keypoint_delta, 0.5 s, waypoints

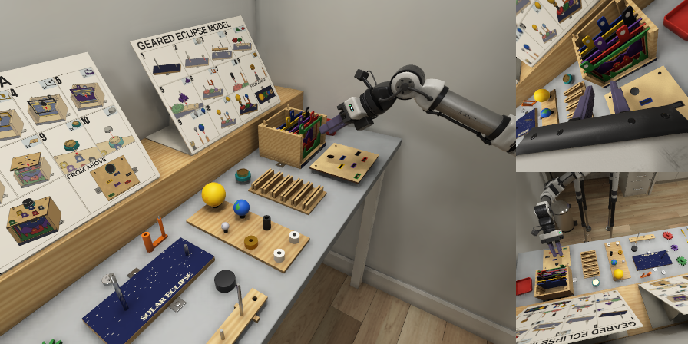R 173 386 783, -67 65 35, 67 34 66, 30. Base. Camera 1260, -2 55 83, 100 4 0

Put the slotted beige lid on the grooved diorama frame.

R572550473471428528467476496
